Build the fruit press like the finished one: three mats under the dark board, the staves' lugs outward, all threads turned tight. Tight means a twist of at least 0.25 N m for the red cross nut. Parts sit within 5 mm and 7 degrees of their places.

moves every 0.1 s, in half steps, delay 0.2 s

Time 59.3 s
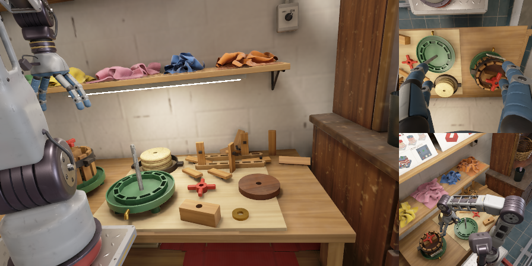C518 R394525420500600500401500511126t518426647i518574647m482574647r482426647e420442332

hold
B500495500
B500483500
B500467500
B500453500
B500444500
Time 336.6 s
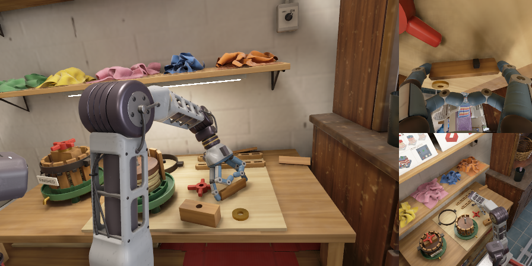C518 R517605420539585465577491564116t518433647i518565649m482511608r482489608e458521360

Rt500495498i500505499
Rt500502501i500510497
hold
Rt500502502i500507497
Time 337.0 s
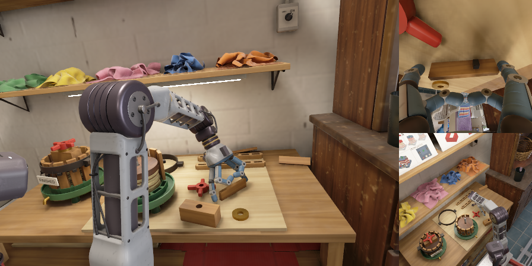C518 R517605420539585465577491564126t518421643i518568649m482511608r482489608e458521361

hold
Rt500499500
Ri500501499
hold
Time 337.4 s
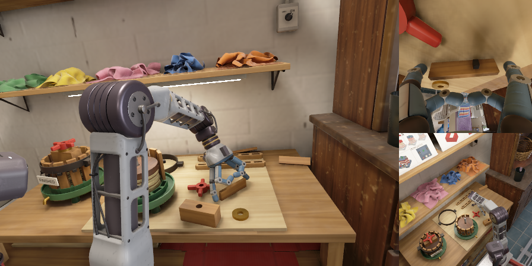C518 R517605420539585465577491564126t518423645i518577646m482511608r482489608e458521361

hold
R501480502
R501460502
R500450500
R500456500
R500472500
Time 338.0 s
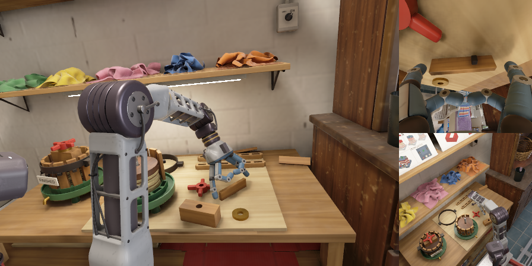C518 R517600420539585465577491564126t518423645i518577645m482511608r482489608e457521359

R500488500
hold
hold
hold
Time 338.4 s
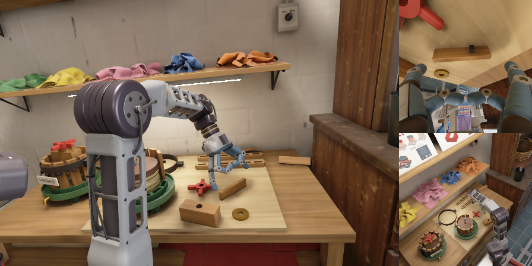C518 R517595420539585465577491564126t518423645i518577645m482511608r482489608e457521358

Rm500504511r500497511
Rt500501501i500499501m500520531r500480531
Rt500502501i500497501m500546538r500454538
Rt500503501m500556526r500444526
Rm500540510r500460510
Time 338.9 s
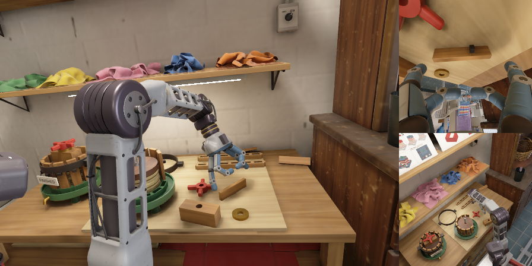C518 R517595420539585465577491564126t518424646i518576646m482529638r482471638e457521358

Rm500523499r500477499
hold
hold
R508502507499488506500t500505500i500498500m500499499r500501499
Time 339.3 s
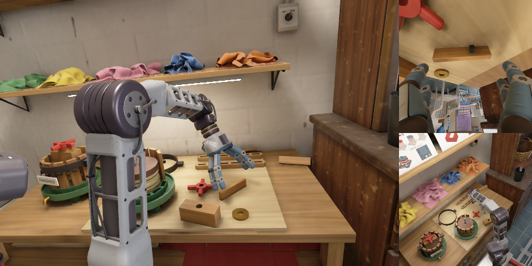C518 R517595420539585465577491564126t518426646i518574646m482573647r482427647e457521358

R514504512498476514500t500510500i500494500m500495499r500506500
R515506513496468518500t500512500i500491500m500492500r500509500
R513504510498466520500t500511500i500490500m500491500r500510500
R511502511498466520500t500507500i500490500m500490500r500510500
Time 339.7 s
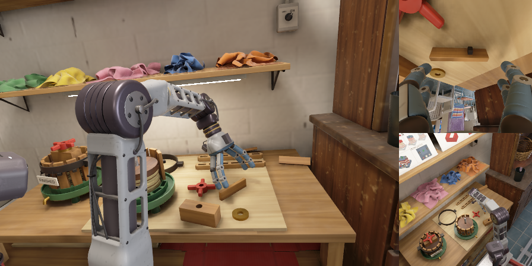C518 R519596422536588469568498574117t518436646i518568647m482568647r482432647e458521359

R512500509499466518500t500505500i500490500m500489500r500511500
R510502510498464517500t500504500i500489500m500489500r500511500
R511502507499464516500t500504500i500489500m500489500r500512500
R512504509499464516500t500506500i500488500m500488500r500511500
